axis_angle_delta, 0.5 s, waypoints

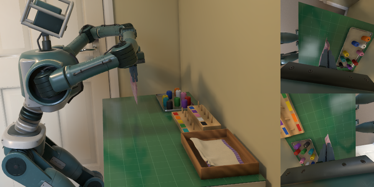R 402 45 178, 7 0 -100, -100 1 -7, 2. L 406 257 177, 7 0 -100, 100 -1 7, 2. Base. Camera 264 -1762 582, 8 96 -25, 99 -10 -6

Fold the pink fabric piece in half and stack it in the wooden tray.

right position: 0.8 -4.9 1.1; rotation: -0.10 -0.99 -0.03 1.9; gripper: 0.0
left position: 0.8 -4.8 1.1; rotation: -0.01 -1.00 0.03 1.9; gripper: 0.0
base: 0.0 0.0 0.0
